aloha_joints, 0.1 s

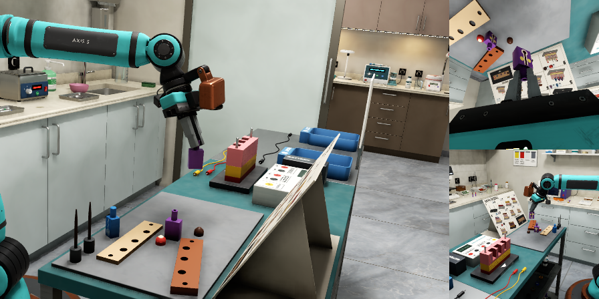R joints -26 -16 107 -16 64 34, 557 175 215, 49 -5 -87, 8 100 -1, 12. Camera 1084 -755 480, -42 87 -25, 88 46 10
[-0.447, -0.279, 1.864, -0.284, 1.125, 0.593, 0.11]

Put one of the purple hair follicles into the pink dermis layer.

[-0.564, -0.247, 1.814, -0.258, 1.135, 0.554, 0.00]
